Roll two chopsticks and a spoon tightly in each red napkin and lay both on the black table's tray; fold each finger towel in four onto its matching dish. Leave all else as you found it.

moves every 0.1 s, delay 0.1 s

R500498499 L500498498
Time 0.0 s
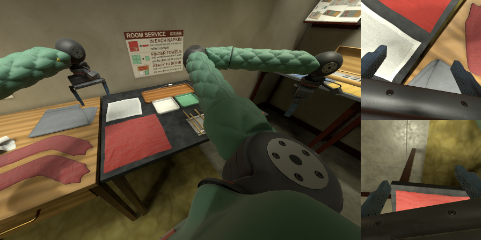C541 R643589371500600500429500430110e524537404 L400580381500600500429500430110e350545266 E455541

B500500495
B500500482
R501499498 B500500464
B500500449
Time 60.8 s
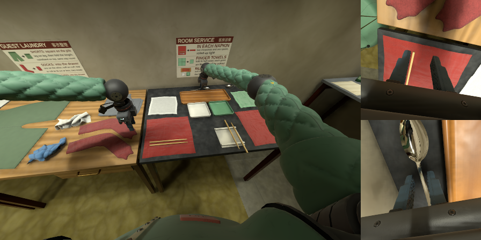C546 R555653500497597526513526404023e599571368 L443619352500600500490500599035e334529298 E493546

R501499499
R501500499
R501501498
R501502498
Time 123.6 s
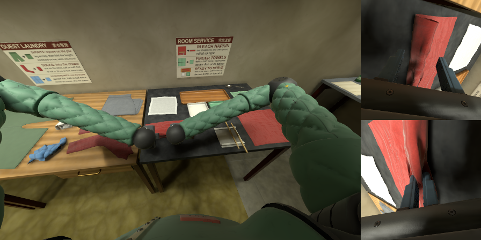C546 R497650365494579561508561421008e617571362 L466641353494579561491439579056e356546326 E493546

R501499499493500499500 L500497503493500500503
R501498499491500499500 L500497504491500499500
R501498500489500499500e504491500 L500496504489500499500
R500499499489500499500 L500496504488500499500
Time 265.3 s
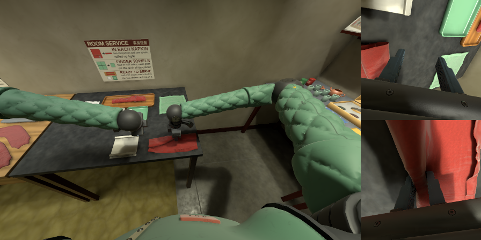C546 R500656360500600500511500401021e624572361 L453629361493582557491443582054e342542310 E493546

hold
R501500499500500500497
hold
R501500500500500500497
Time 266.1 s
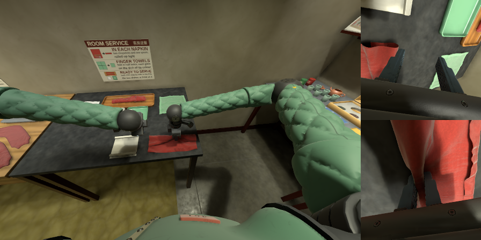C546 R500656360500600500511500401013e624572361 L453629361493582557491443582054e342542310 E493546

hold
hold
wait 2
R501498499
R501496500499500501500
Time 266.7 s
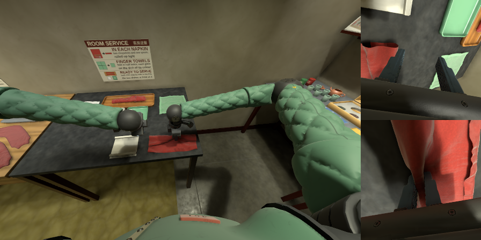C546 R500656360500600500511500401013e624572361 L453629361493582557491443582054e342542310 E493546

R501492500498500501500
R501490500497500500500
R500487501496499500500
R500486502495499500497
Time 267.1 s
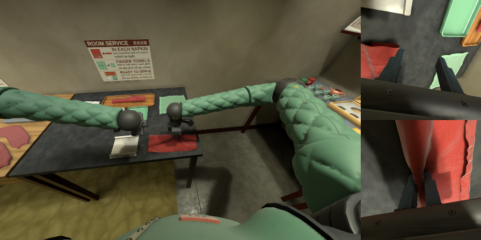C546 R500653360500600498511498401013e624571361 L453629361493582557491443582054e342542310 E493546

R500486503494500499500
R501487504492500499500e488492506
R500487505491500499500e489493506
R500486505491500499500
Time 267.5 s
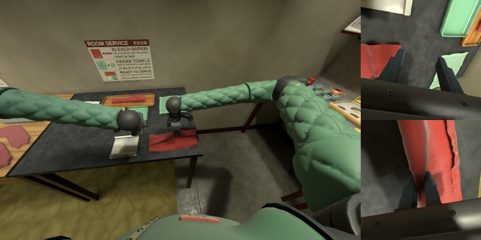C546 R500648361501599489512489401013e624569362 L453629361493582557491443582054e342542310 E493546

R501488504492500499500
R501489504494500500500
R501492503495500500500
R501495501496500500500
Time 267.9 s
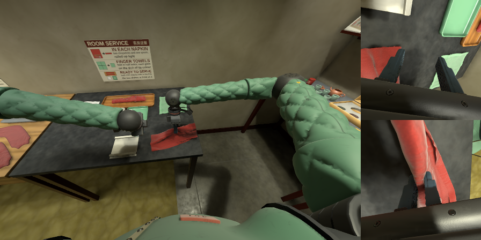C546 R499643364502597478512478403013e623567362 L453629361493582557491443582054e342542310 E493546

R501497500498500500497
hold
hold
hold
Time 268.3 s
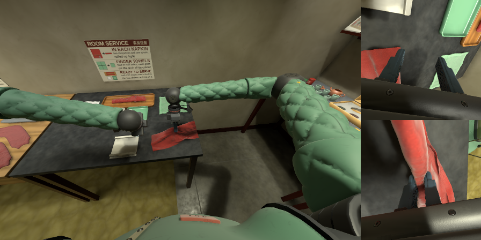C546 R499641364502597474512474404013e623567362 L453629361493582557491443582054e342542310 E493546

hold
hold
R501500500500500500495
hold
R501500499500500500492
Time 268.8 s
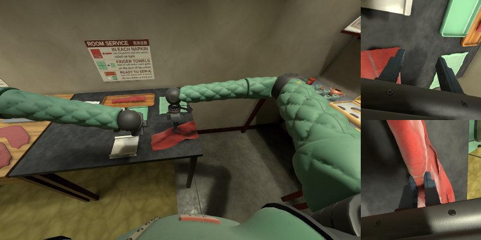C546 R499641364502597474512474404012e623567362 L453629361493582557491443582054e342542310 E493546

hold
R501500499500500500496
hold
hold
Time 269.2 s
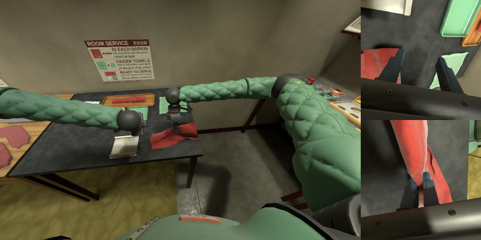C546 R499642364503597474512474404009e623567362 L453629361493582557491443582054e342542310 E493546

R501499499
hold
hold
hold
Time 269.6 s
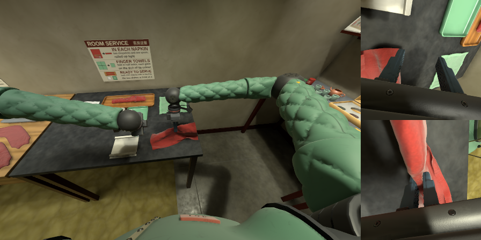C546 R499641364503597474512474404009e623567362 L453629361493582557491443582054e342542310 E493546

hold
hold
R501500500499501500500
R501500501497501501500
R500499502495501502500
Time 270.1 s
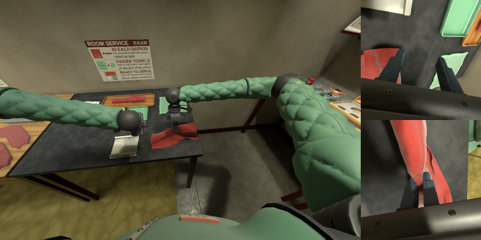C546 R499641364502596473511473404009e623567363 L453629361493582557491443582054e342542310 E493546

R500499503493501503500
R501499504492502503500
R501500504490502503500
R501499504490502503500
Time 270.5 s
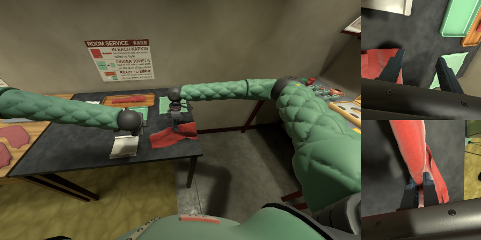C546 R499641366498593464510464407009e624570362 L453629361493582557491443582054e342542310 E493546

R500499504490502504500
R500499504490503504500
R501499504490503503500
R501499505490503502500
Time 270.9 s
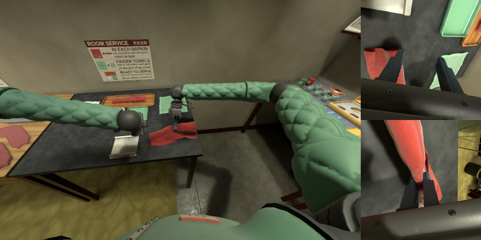C546 R499641368492587450509451413009e624574361 L453629361493582557491443582054e342542310 E493546

R500498506490502503500e490507503
R500498506489502503500
R500497506490503503500
R500498506490503502500
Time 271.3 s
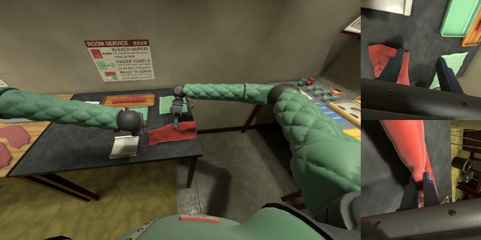C546 R498641371487578438508439421009e624577360 L453629361493582557491443581054e342542310 E493546

R500497506490503502500
R501498505491502502500
R501498504492502502500
R500498503494502502500
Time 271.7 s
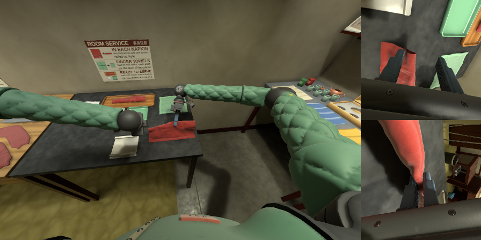C546 R498640373483569429508429430009e623581360 L453629361493582557491443582054e342542310 E493546

R500498502496501501500
hold
hold
hold
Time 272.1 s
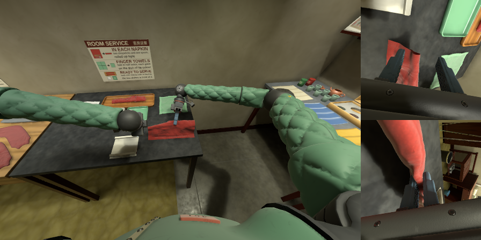C546 R498639374481565426507426433009e622583360 L453629361493582557491443582054e342542310 E493546

hold
hold
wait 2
L502500500499500500500
L503500502496500500497
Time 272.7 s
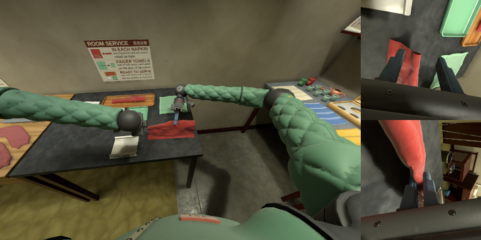C546 R498639374481565426507426433009e622583360 L453629361493582557491443582054e342542310 E493546

L504501503492500499500
L505501504489500499500
L505501505487500498500
L506501505486500498496e504492502
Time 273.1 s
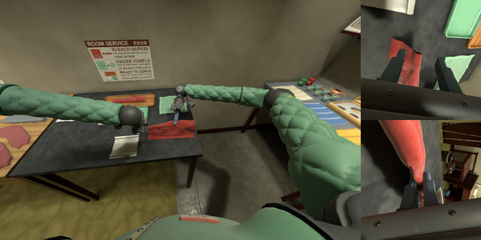C546 R498639374481565426507426433009e622583360 L454630363494587548490451587051e343540311 E493546

L506502505485500498500
L506502505485500499497
L506502506485499498500
L506504505485500498500
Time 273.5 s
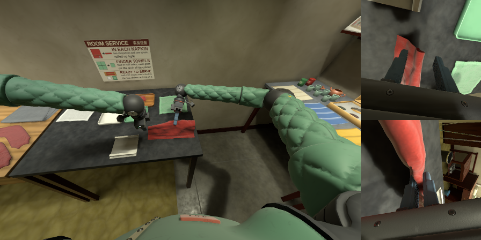C546 R498639374481565426507426433009e622583360 L456630365496596529489470595044e346536314 E493546

L506510504485500498500
L507515505487500499496
L507520504489500499500e508512510
L506522502491500499500e506513508
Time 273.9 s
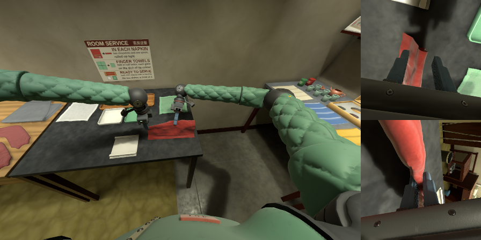C546 R498639374481565426507426433009e622583360 L458634367499600509488491599040e350538319 E493546

L503521500495500499500e503514504
L502518500
R501500499 L501515499500500500500
L501510499
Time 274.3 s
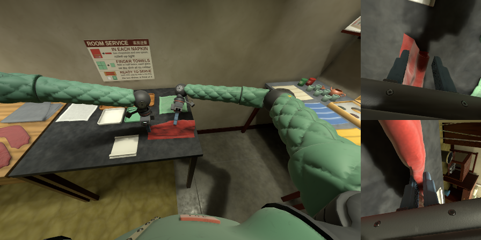C546 R498639374481565426507426433009e622583359 L459642368500600501489499599040e353542322 E493546

L501505499
hold
hold
L503506501501500495500
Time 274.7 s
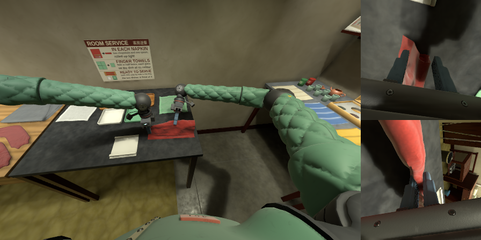C546 R498639374481565426507426433009e622583359 L459645368500600500488500599040e353544322 E493546

L506512502501500490500
L506516502501500487500
L507514503501500487500
L504509502501500492500
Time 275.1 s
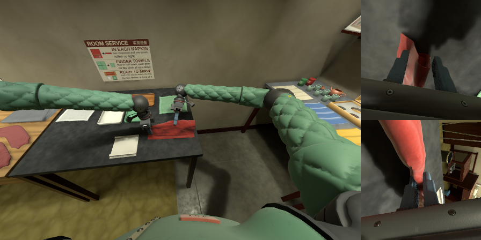C546 R498639374481565426507426433009e622583360 L461649369512599501489500599040e350549319 E493546

L503503500
hold
hold
hold
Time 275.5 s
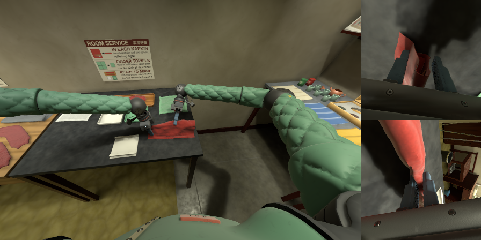C546 R498639374481565426507426433009e622583359 L462652370519598502489500599040e348552317 E493546

L500500499500500500494
hold
hold
L502499499500500500494
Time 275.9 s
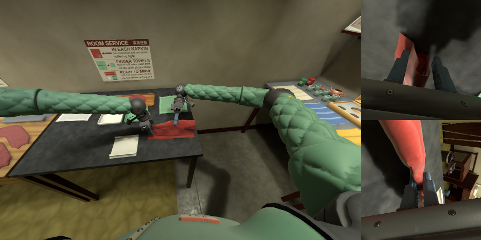C546 R498639374481565426507426433009e622583359 L462652370519598502489500599034e348552317 E493546

hold
L501499499500500500494
hold
L501500500500500500494
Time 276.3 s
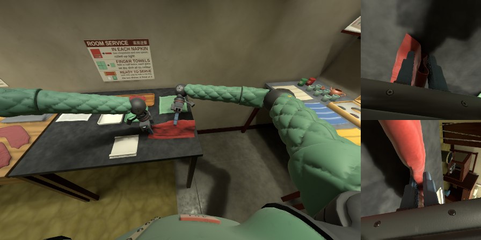C546 R498639374481565426507426433009e622583359 L462652370519598502489500599022e348552317 E493546

hold
L501500499501500500494
hold
L501499499500500500497
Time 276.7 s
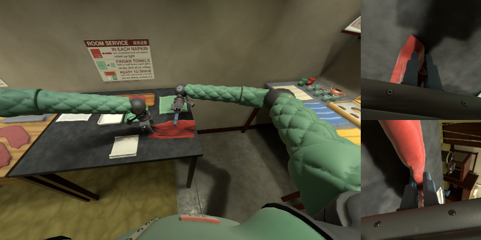C546 R498639374481565426507426433009e622583359 L462652370519598502489500599010e348552317 E493546

hold
L502500499500500501497
L501500499
L501500499500500500500
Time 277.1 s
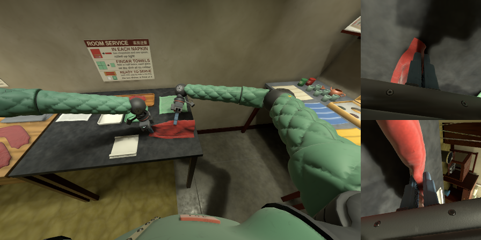C546 R498639374481565426507426433009e622583359 L462652370519598502489500599002e348552317 E493546

hold
hold
hold
hold
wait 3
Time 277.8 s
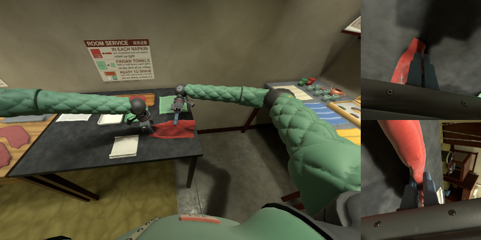C546 R498639374481565426507426433009e622583359 L462652370519598502489500599002e348553317 E493546

R501498500501501501500 L501497500499500501500
R501496500502501501500 L500493500498500502500e500494501
R501494501504501502500 L500489501497500503500
R501493502506501502500 L499486501497500504500
R501491503507502503500 L499484502496501505500
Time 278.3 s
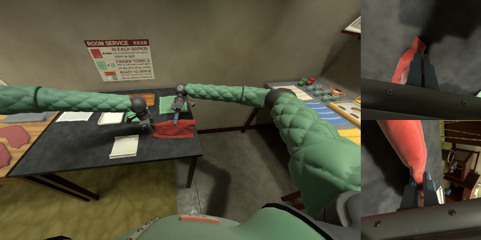C546 R498638374480567428508428431009e623582359 L461650370517599500488502599002e349550318 E493546

R501489505508502503500e501490502 L498481504495501506500
R501488508509501503500 L499482507495500505500
R500487510509501503500 L498483509495500504500
R499488512509501502500 L498484511496500503500
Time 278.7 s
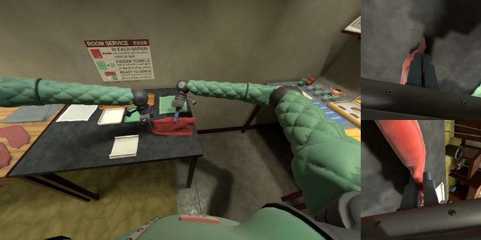C546 R498634377476573437509437423009e626578358 L460643372510599494489508599002e352545321 E493546

R499487513509501502500 L499484512496501503500
R499487513509501502500 L499484512496501503500e507492506
R500489512509501502500 L500485511496500503500
R500489511508500502500 L500485511497500503500
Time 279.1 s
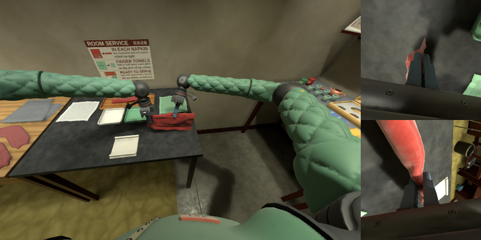C546 R497629382473580447509447416009e628574358 L459636377506599487489513599002e355542324 E493546

R500490510507500502500 L500488509497500502500
R500492508506501502500 L499490507498500501500
R501495505504501501500 L500494504498500501500
L501497502
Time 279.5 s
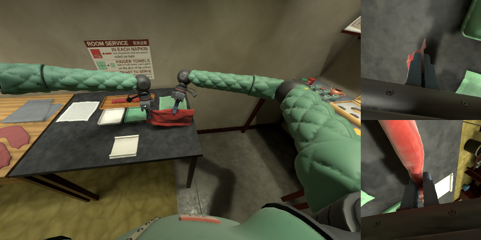C546 R496625387470584455510456411009e629572358 L459631381503599483489517598002e358539326 E493546

L501498501
L501499499
hold
R501499499
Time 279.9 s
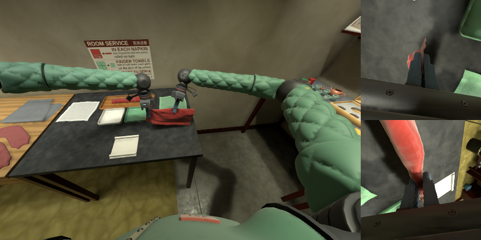C546 R497625387470585456510457410009e629571358 L458631382502598482489518598002e358538326 E493546

hold
hold
hold
hold
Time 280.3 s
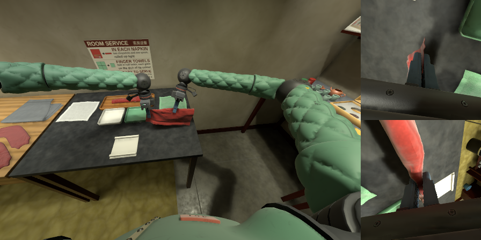C546 R497625387470585456510457410009e629571358 L458631382502598482489518598002e358538326 E493546

hold
hold
hold
hold
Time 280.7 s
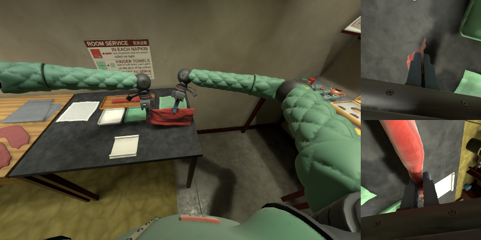C546 R497625387470585456510457410009e629571358 L458631382502598482489518598002e358538326 E493546

hold
hold
hold
hold
hold
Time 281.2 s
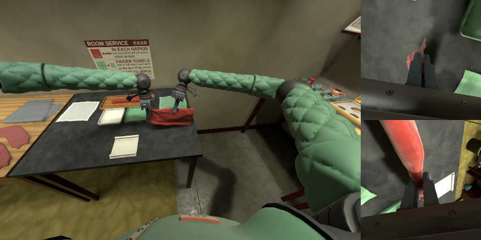C546 R497625387470585456510457410009e629571358 L458631382502598482489518598002e358538326 E493546

hold
B500501500
B500502500
B501503500
B501504500
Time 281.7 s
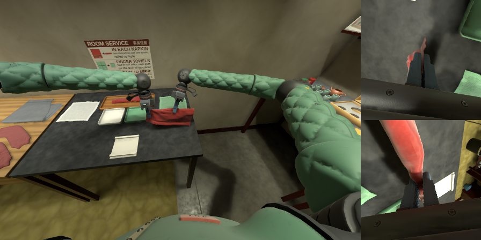C546 R497625387470585456510457410009e629571358 L458631382502598482489518598002e358538326 E493546

B501506500
B501507500
B502508500
B502508500
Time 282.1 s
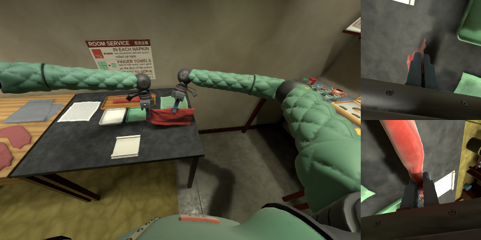C546 R496625387470585456510457410009e630571358 L458631382502598482489518598002e358538326 E493546

B502509500
B502510500
B502510500
B503511500
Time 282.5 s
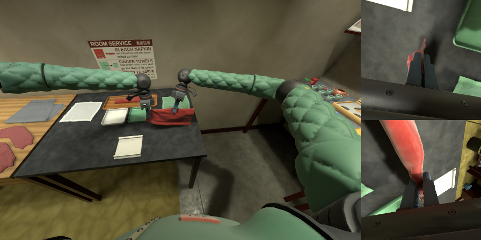C546 R497625387470585456510457410009e630571358 L458631382502598482489518598002e359538326 E493546

B503511501
B503511501
B502511500
B502511500
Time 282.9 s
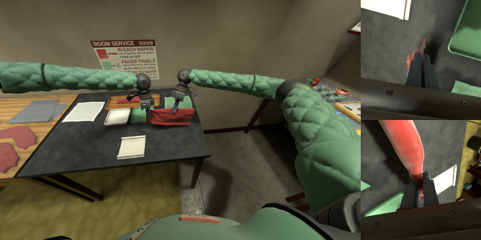C546 R497625387470585456510457410009e630571358 L458631382502598482489518598002e359538326 E493546

B502511500
B502509500
B502509500
B502508500
